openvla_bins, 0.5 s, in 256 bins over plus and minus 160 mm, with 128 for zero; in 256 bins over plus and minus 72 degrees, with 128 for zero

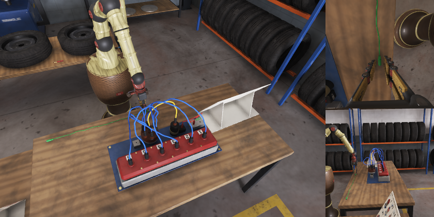R -136 -8 1347, 6 64 77, -39 -69 61, 26. Base. Camera 1059, 1 -66 -75

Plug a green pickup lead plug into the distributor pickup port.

127 132 133 129 128 128 51 128 128 128
